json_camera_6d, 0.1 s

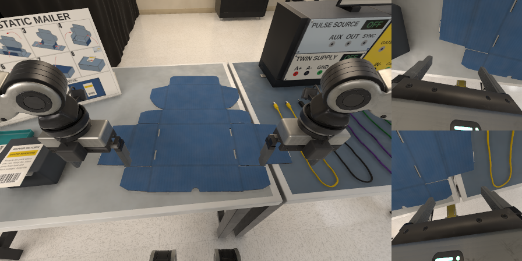R 220 70 402, 0 64 77, 100 -1 1, 110. L -223 73 399, 0 64 77, 100 -1 0, 110. Base. Head -1 50. Camera 434, 0 -65 -76
{"right": {"position": [0.220, 0.070, 0.402], "rotation": [-0.011, -0.765, 0.644, 1.000, -0.007, 0.008], "gripper": 0.110}, "left": {"position": [-0.223, 0.073, 0.399], "rotation": [-0.009, -0.768, 0.641, 1.000, -0.008, 0.005], "gripper": 0.110}, "base": [0.000, 0.000, 0.000], "head": [-0.017, 0.869]}

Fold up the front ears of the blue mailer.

{"right": {"position": [0.218, 0.083, 0.417], "rotation": [-0.012, -0.766, 0.643, 1.000, -0.007, 0.010], "gripper": 0.070}, "left": {"position": [-0.221, 0.086, 0.414], "rotation": [-0.009, -0.762, 0.648, 1.000, -0.008, 0.005], "gripper": 0.070}, "base": [0.000, 0.000, 0.000], "head": [-0.018, 0.868]}
